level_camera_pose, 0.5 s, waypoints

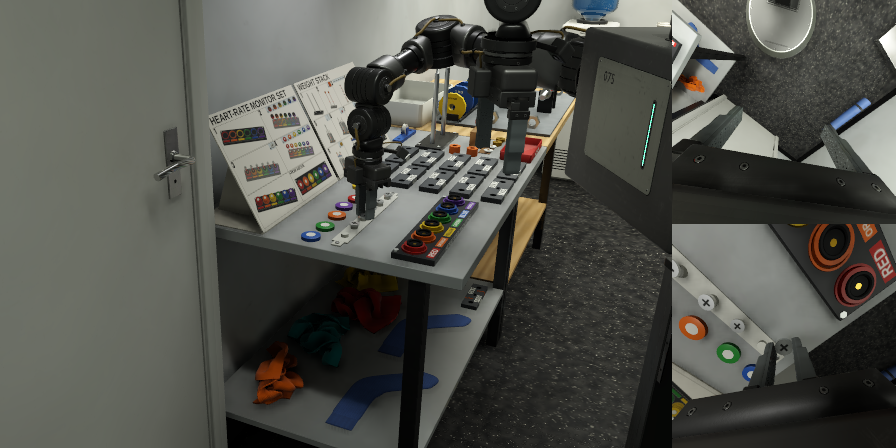R 75 579 1449, -1 100 0, 59 1 -80, 23. L 225 271 911, 0 100 0, 11 0 -99, 110. Base. Camera 656, 1 39 92, 100 -2 0
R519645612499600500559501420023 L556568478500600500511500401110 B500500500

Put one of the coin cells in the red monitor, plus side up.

R543646598500600500559500419013
